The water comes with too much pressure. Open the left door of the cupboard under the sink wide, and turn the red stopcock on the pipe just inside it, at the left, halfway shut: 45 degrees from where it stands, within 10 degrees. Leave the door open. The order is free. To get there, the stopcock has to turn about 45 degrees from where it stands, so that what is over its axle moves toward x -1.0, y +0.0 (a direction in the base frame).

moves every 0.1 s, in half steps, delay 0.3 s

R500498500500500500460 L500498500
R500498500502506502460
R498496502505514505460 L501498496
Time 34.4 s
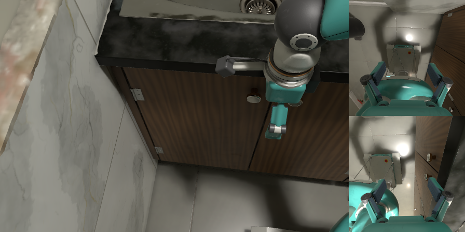C563 R533640322500600500515500599096e592545305 L492641248500600500515500599096e532555195

R497494505510522508500 L500496492
R497494505512528510463 L500496490
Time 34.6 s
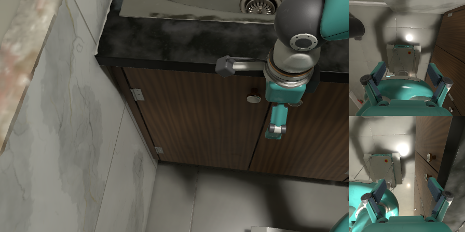C563 R532640322500600501517499599096e593545304 L492641249500600500515500599096e532555195

R497496505512530510500 L499498488
R497494505515532511500 L498498484
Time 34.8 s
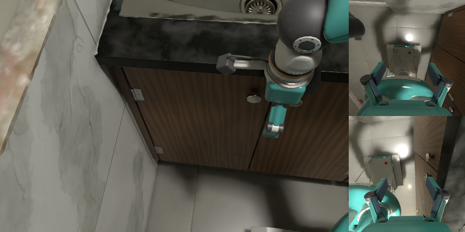C563 R532639322496600506527495596072e594545304 L492641247500600500515500599096e532555195

R497494505515532511500 L498498482
R497494505513532511500 L498498484
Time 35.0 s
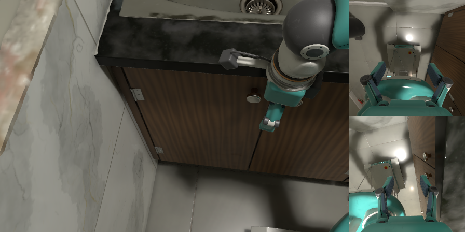C563 R532639323494599511539492592053e595545303 L492641246500600500515500599096e532554194

R495494505513532511500 L499498486
R495494505515532511500 L499498486
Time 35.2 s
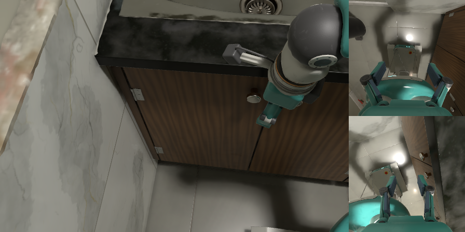C563 R531639323492598517547489587053e597545303 L492641244500600500515500599096e532554192

R497494505515534511500 L499498488
R497494505515534511500
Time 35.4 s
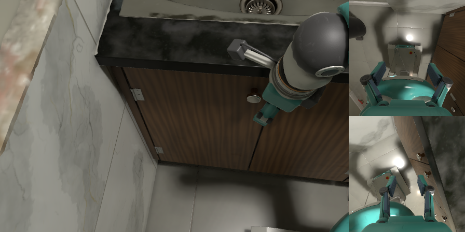C563 R531638324490597522558487580053e598545302 L491641243500600500515500599096e532554191

R497496505512532510500 L500496498
R497496507512532510500
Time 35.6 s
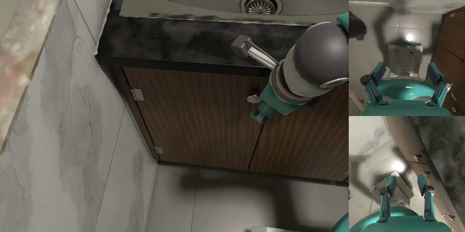C563 R530638325489594531571485569053e597545303 L491641241500600500515500599096e533553190

R497494507515534511500
R497494505515534511500 L502498500
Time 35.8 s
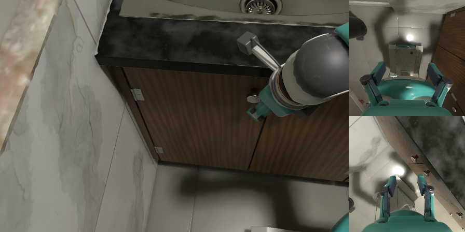C563 R530638325490593536577485562053e596545303 L491641241500600500515500599096e533553190

R497494505515532511500
R499494504515532511500
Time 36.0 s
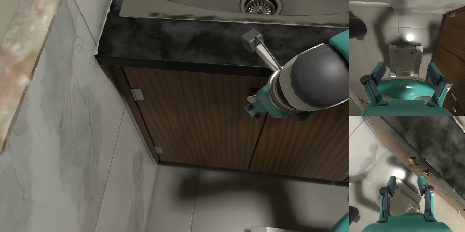C563 R529637326491590542585485551053e595545303 L491641241500600500515500599096e533553190

R499494504513534511500 L500498500
R497494505513534511500
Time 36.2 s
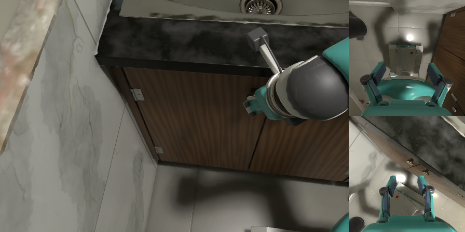C563 R529637326493587548591486539053e592545304 L491641241500600500515500599096e533553190

R497494505515532511500
R497494505515532511500
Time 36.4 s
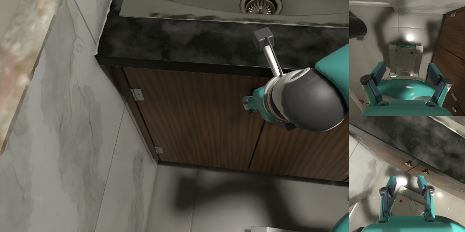C563 R529636327496585553596488526053e589545304 L491641241500600500515500599096e533553190

R499494504512530510500
R499494504512528510500
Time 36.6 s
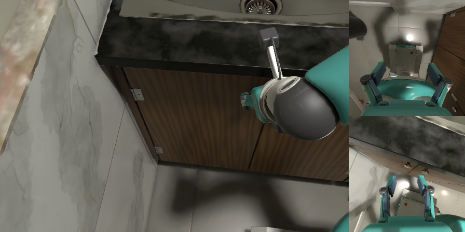C563 R528636327499581558599491514053e585545304 L491641241500600500515500599096e533553190

R499496504512526508500
R498496502510522506500
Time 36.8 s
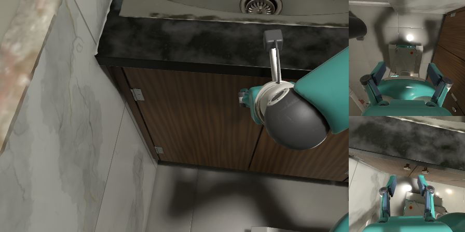C563 R528636328503579562600494502053e582545304 L491641241500600500515500599096e533553190

R500496502505514505500
hold
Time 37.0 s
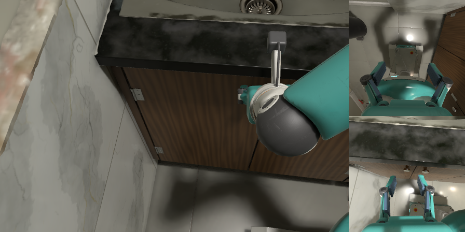C563 R528635328508576565600498491053e578546304 L491641241500600500515500599096e533553190

hold
R500498500
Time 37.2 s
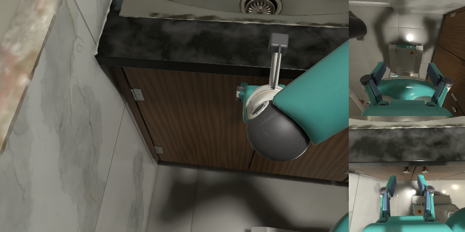C563 R528635329510574566599500485053e576546304 L491641241500600500515500599096e533553190

hold
hold
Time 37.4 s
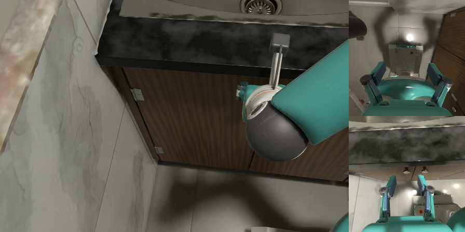C563 R528635329510574566599500485053e576546304 L491641241500600500515500599096e533553190

hold
R502496500 L502496500
hold
L502496500
hold
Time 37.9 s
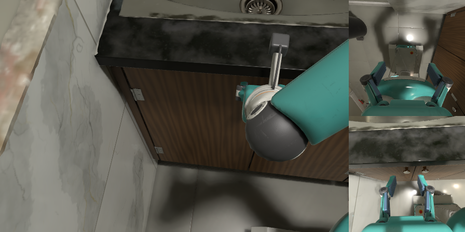C563 R528635329510574566599500485053e576546304 L491641241500600500515500599096e533553190

hold
L500498500
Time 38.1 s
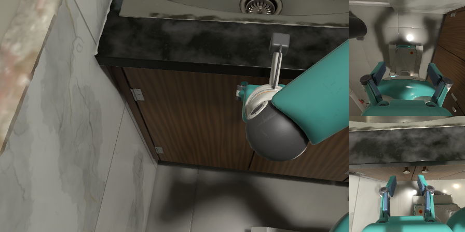C563 R528635329510574566599500485053e576546304 L491640241500600500515500599096e533553190

R500506500e500508500 L500506500e500508500
R500518500e500522500 L500518500e500522500
R502530500e500534500 L500530500e500534500
R502540500e496540501 L500540500e498540500
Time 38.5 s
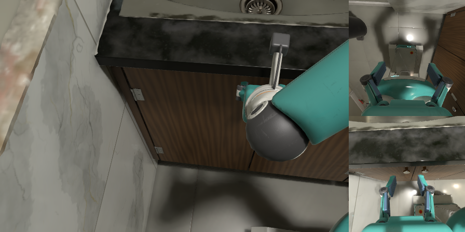C563 R528635329510574566599500485053e576547304 L491641241500600500515500599096e533554190

R500548500e492542500 L502548500e496542501
R500546500e492542502 L502548500e498542500
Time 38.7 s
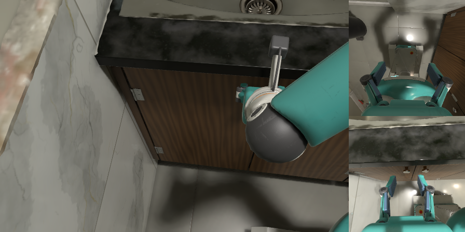C563 R528639329510574566599500485053e576550304 L491645241500600500515500599096e533557190

R500540500e498540500 L500540500e498540500
R502534500e502540500 L500534500e500538500
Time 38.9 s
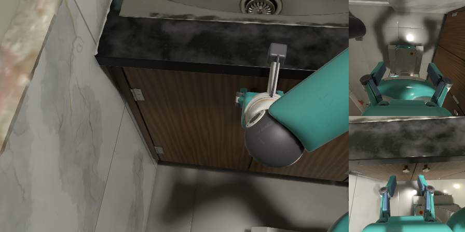C563 R528643329510574566599500485053e575555304 L491649241500600500515500599096e532562190

R502534500e502540500 L502534500e502538500
R500536500e500540500 L502536500e502540500
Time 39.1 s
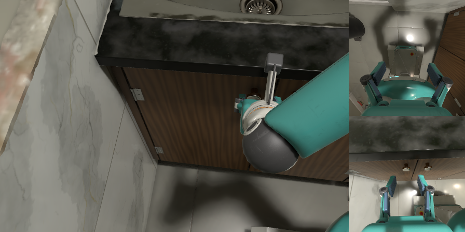C563 R528649329510574566599500485053e575560304 L491654241500600500515500599096e532567190

R500540500e498540500 L500538500e500540500
R500538500e500540500 L500536500e500540500
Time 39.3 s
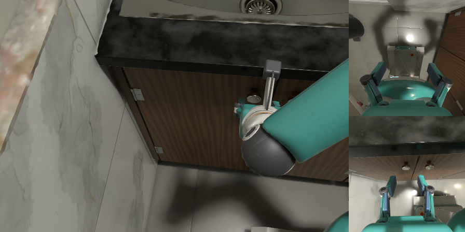C563 R528653329510574566599500485053e575564304 L491659241500600500515500599096e532571190

R500538500e500540500 L500538500e500540500
R502536500e500540500 L502536500e500540500
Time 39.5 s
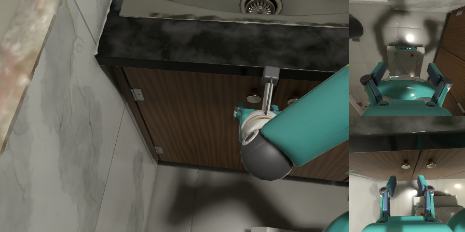C563 R528657329510574566599500485053e575568304 L491663241500600500515500599096e532576190

R502536500e502540500 L502536500e500540500
R500528500e506540499 L500530500e502538500
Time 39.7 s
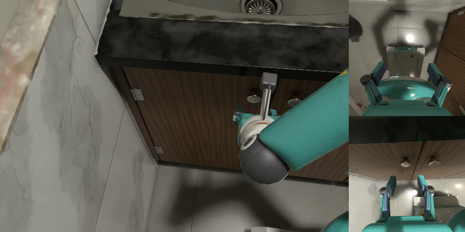C563 R528662329510574566599500485053e575573304 L491667241500600500515500599096e532580190

R500516500e508530498 L500518500e503530497
hold
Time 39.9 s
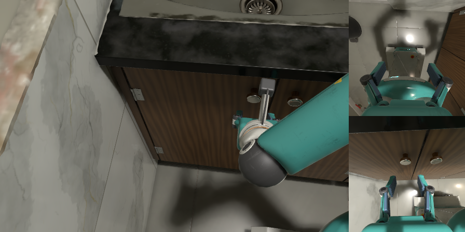C563 R528667329510574566599500485053e575577304 L491673241500600500515500599096e532584190

hold
hold
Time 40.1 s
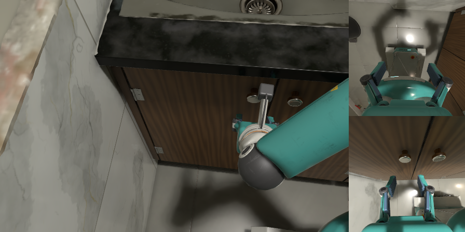C563 R528669329510574566599500485053e576581304 L491675241500600500515500599096e533588190

hold
hold
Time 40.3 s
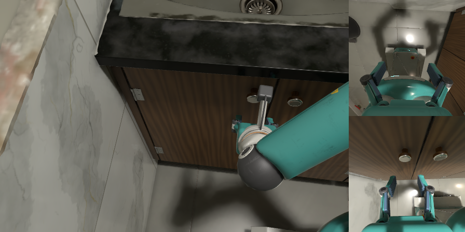C563 R528669329510574566599500485053e577581304 L491675241500600500515500599096e533588190

R503500524
R507498548
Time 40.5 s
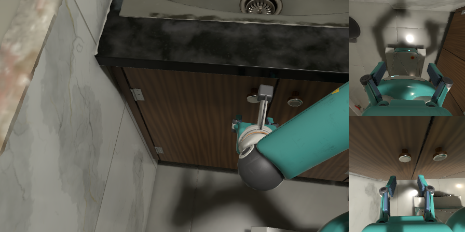C563 R528670329510574566599500485053e576581304 L491675241500600500515500599096e533588190

R508498556
R507498552
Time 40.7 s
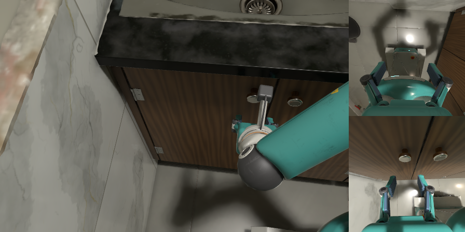C563 R528670329510574566599500485053e577581304 L491675241500600500515500599096e533588190

R503498542
R503496530
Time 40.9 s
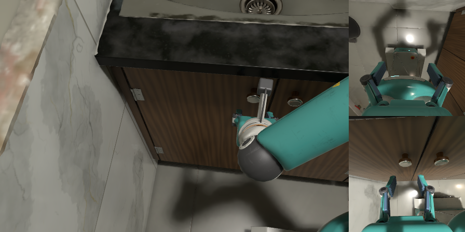C563 R529670337510574566599500485053e579581305 L491675241500600500515500599096e533588190

R504496516
hold
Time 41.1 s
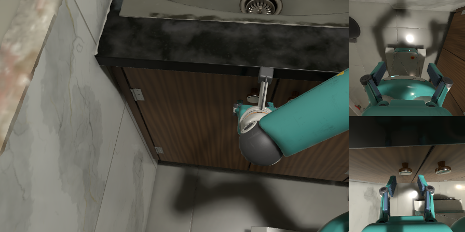C563 R530670342510575566599500485053e580581306 L491675241500600500515500599096e533588190

hold
hold
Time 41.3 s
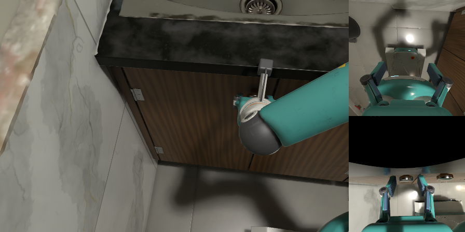C563 R530670344510574566599500485053e581581307 L491675241500600500515500599096e533588190

R500498500500500500460
R500498500500500500460
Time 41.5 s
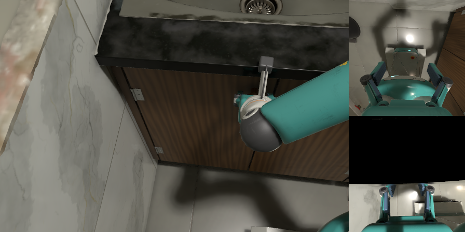C563 R530670344510574566599500485053e581581307 L491675241500600500515500599096e533588190

R500498500500500500460
hold
R502498500500500500460
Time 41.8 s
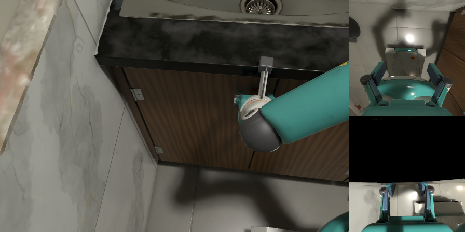C563 R530670344510574566599500485053e580581307 L491675241500600500515500599096e533588190

R502498500500500500466
hold
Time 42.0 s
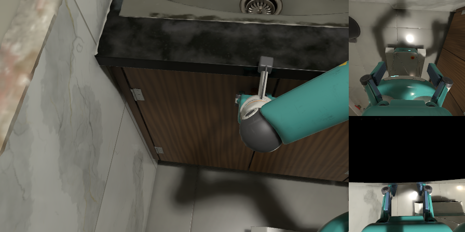C563 R530670344510574566599500485034e580581307 L491675241500600500515500599096e533588190

hold
hold
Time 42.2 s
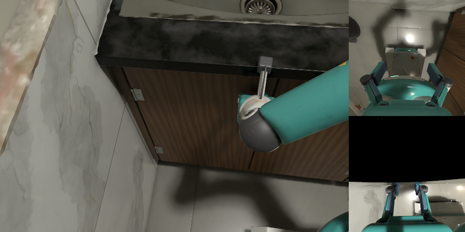C563 R529670344510574566599500485032e580581307 L491675241500600500515500599096e533588190

hold
R500498484500508500500
R494498464500514500500
R488498447500520500500
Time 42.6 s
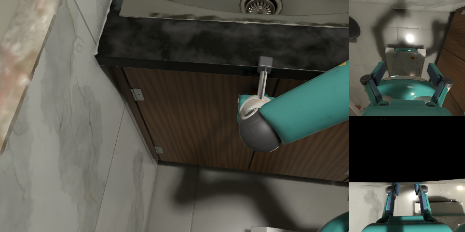C563 R529670344510574566599500485032e580581307 L491675241500600500515500599096e533588190

R484498440500524500500
R476498431500528500500
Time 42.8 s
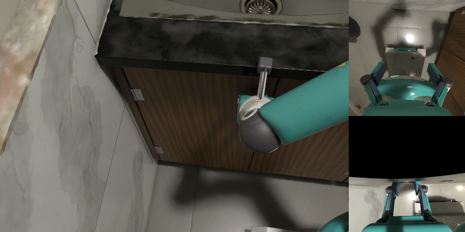C563 R529670342512574566598500482032e578582306 L491675241500600500515500599096e533588190

R471498427500530500500
R464498424500532500500
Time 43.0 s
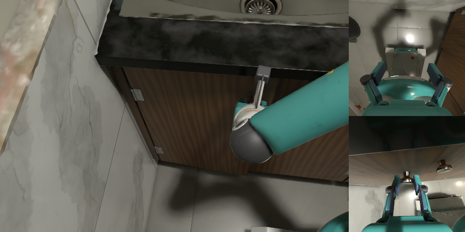C563 R527670336517574565597500474032e572583305 L491675241500600500515500599096e533588190

R459498427498532500500
R461498435498528500500
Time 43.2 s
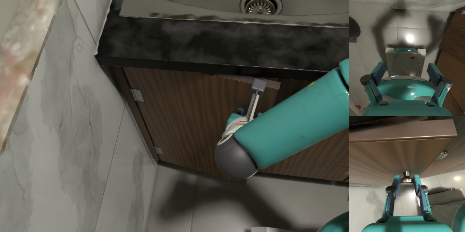C563 R523670326527574562592500460032e564584303 L491675241500600500515500599096e533588190

R463498445500524500500
R468498456500520500500
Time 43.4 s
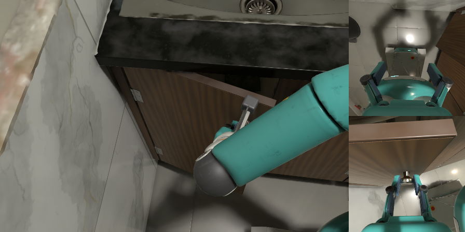C563 R519670320532574559587500451032e556586300 L491675241500600500515500599096e533588190

R474498467498514500500
R488498482498506500500
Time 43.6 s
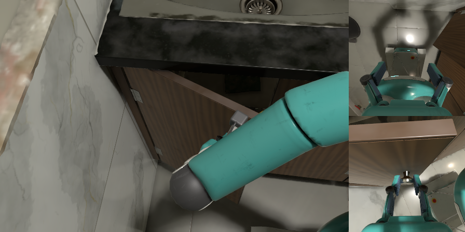C563 R514670313539574555582500442032e550589297 L491675241500600500515500599096e533588190

R498498492
hold
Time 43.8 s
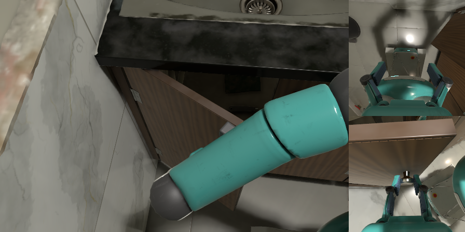C563 R511670309543574552577500436032e545591295 L491675241500600500515500599096e533588190

hold
R502498500500500500500
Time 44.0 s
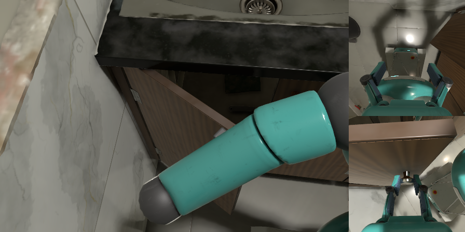C563 R509670308544574551576500435032e545591295 L491676241500600500515500599096e533588190

hold
hold
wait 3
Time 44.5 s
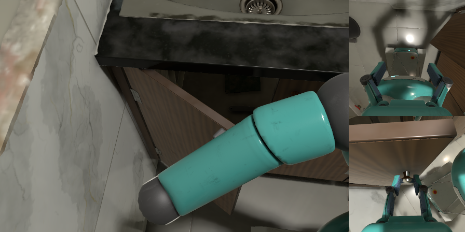C563 R509670308544574551576500435032e545591295 L491675241500600500515500599096e533588190

hold
hold
R500498500500500500513
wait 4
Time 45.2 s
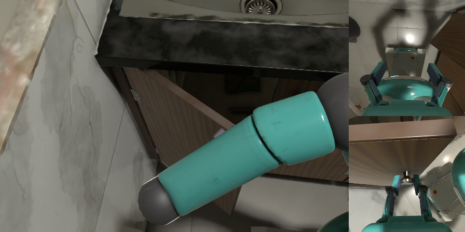C563 R509670308544574551576500434033e545592295 L491675241500600500515500599096e533588190

hold
hold
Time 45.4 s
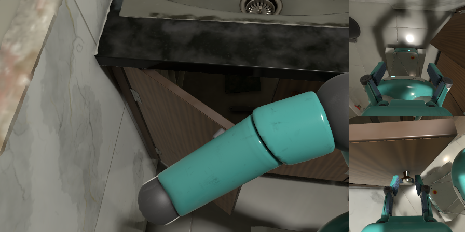C563 R509670308544574551576500435045e545592295 L491675241500600500515500599096e533588190

hold
R502496500
hold
R500494498
R496480493497498503500
R493464487491496506500
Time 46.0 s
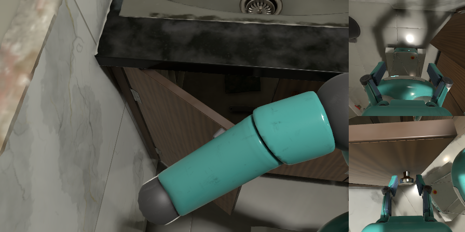C563 R510670308544574551576500435045e545591295 L491675241500600500515500599096e533588190

R493446485490492508500
R491434486488490509500
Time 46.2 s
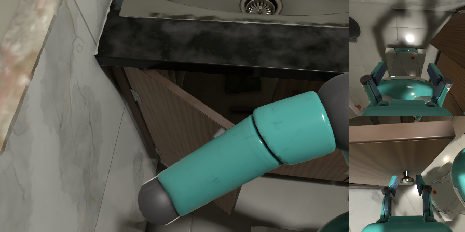C563 R509668307543575550576500435045e546591295 L491676241500600500515500599096e533588190

R489420488488486509500
R494410493488482509500
